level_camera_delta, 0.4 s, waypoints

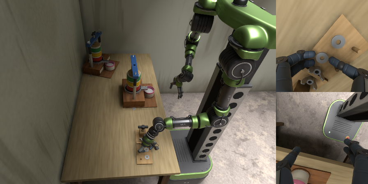R 381 1060 1167, 0 100 0, 46 0 -89, 115, tips 0 -67 145, 12 65 147, -12 65 147. L 122 1124 651, 0 100 0, -78 0 -62, 30, tips 0 24 129, 12 -23 131, -12 -23 130. Base. Camera 1135, 4 68 73, 100 -6 0

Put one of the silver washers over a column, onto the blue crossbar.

R500500500500500500501t500500500i500500500m500500500 L500501500500500500489t500494500i500507500m500507500 B500500500
